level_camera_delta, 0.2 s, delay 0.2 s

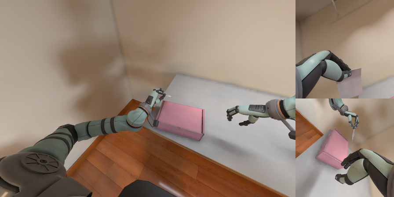R 345 396 245, 3 100 9, -75 -3 66, 26, tips 13 20 104, 17 59 105, 4 59 105. L 62 379 402, 68 44 58, -10 85 -52, 0, tips 13 -34 104, 17 -41 105, 3 -44 104. Base. Head 24 38. Camera 584, -4 71 71, 100 6 0

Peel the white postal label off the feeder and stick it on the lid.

R481513536500494499501t500500500i500500500m500500500 L573517458499514500500t503488496i499512495m500504498 B500500500
